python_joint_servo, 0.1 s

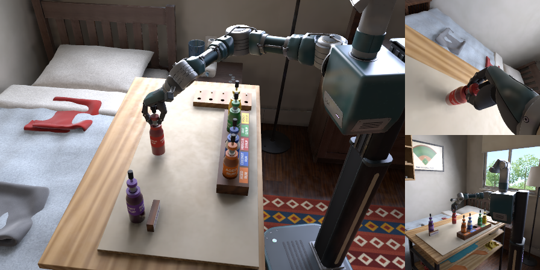R joints 82 42 -85 90 48 -76 73, 660 -178 179, 0 0 -100, 94 -35 0, 14, tips 16 33 123, 24 62 125, 6 63 125, -10 41 58, -22 41 53. Torso joints 718. Base. Camera 630 845 934, -11 -77 -63, -99 13 2
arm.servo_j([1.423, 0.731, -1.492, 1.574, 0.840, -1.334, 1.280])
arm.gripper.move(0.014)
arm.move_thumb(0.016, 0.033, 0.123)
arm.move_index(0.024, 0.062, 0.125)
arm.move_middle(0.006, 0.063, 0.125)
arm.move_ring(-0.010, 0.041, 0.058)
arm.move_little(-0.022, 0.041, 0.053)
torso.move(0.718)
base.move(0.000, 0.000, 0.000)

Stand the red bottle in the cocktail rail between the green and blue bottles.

arm.servo_j([1.429, 0.789, -1.478, 1.677, 0.860, -1.337, 1.244])
arm.gripper.move(0.000)
arm.move_thumb(0.017, 0.054, 0.115)
arm.move_index(0.022, 0.051, 0.122)
arm.move_middle(0.006, 0.052, 0.120)
arm.move_little(-0.021, 0.040, 0.053)
